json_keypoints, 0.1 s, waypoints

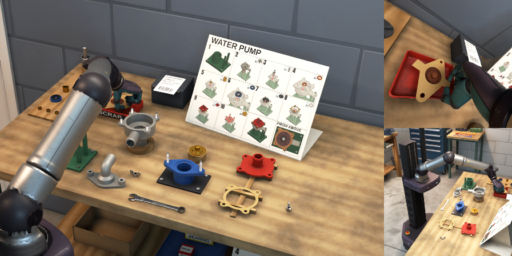R 714 273 31, 0 0 -100, 100 -7 0, 8, tips 18 29 107, 18 62 108, 6 43 71, -10 40 63, -21 40 57. Base. Camera -594 -1039 1187, 65 51 -56, 63 -78 2
{"arm": {"points": [714.3, 273.0, 150.6, 700.2, 274.1, 30.6, 728.2, 272.0, 30.6], "thumb": [17.7, 29.4, 106.6], "index": [17.9, 61.5, 108.4], "middle": [6.2, 43.3, 70.7], "ring": [-9.8, 40.5, 62.6], "little": [-21.3, 39.6, 56.5]}, "base": [0.0, 0.0, 0.000]}

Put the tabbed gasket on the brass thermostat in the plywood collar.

{"arm": {"points": [714.6, 273.3, 164.6, 701.5, 274.4, 44.6, 727.4, 272.5, 44.6], "thumb": [17.6, 31.0, 106.4], "index": [18.0, 60.2, 107.7], "middle": [6.1, 43.3, 71.1], "ring": [-9.9, 40.6, 63.1], "little": [-21.0, 39.5, 57.8]}, "base": [-0.2, -0.1, 0.000]}
